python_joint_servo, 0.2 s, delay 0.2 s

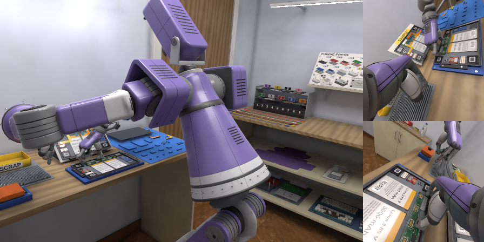R joints 107 1 -109 64 118 -39 -40, 484 169 813, -9 0 -100, 2 100 0, 29, tips 16 16 107, 16 77 107, 7 43 68, -10 41 60. L joints 58 80 -42 100 101 -49 -38, 468 355 877, 1 0 -100, -70 71 -1, 0, tips 21 -44 80, 17 -48 124, 7 -43 74, -10 -40 66. Torso joints 414. Base. Camera -536 728 1316, 64 -72 -25, -74 -67 5
right.servo_j([1.873, 0.009, -1.897, 1.114, 2.051, -0.682, -0.691])
right.gripper.move(0.029)
right.move_thumb(0.016, 0.016, 0.107)
right.move_index(0.016, 0.077, 0.107)
right.move_middle(0.007, 0.043, 0.068)
right.move_ring(-0.010, 0.041, 0.060)
left.servo_j([1.007, 1.394, -0.729, 1.750, 1.770, -0.854, -0.665])
left.gripper.move(0.000)
left.move_thumb(0.021, -0.044, 0.080)
left.move_index(0.017, -0.048, 0.124)
left.move_middle(0.007, -0.043, 0.074)
left.move_ring(-0.010, -0.040, 0.066)
torso.move(0.414)
base.move(0.000, 0.000, 0.000)

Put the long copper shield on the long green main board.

right.servo_j([2.058, 0.171, -2.028, 1.452, 1.936, -0.504, -0.336])
right.gripper.move(0.013)
right.move_thumb(0.017, 0.029, 0.107)
right.move_index(0.017, 0.065, 0.108)
right.move_middle(0.007, 0.044, 0.074)
right.move_ring(-0.010, 0.041, 0.066)
left.servo_j([1.057, 1.280, -0.767, 1.872, 1.519, -0.868, -0.389])
left.move_thumb(0.022, -0.044, 0.080)
left.move_ring(-0.009, -0.041, 0.066)
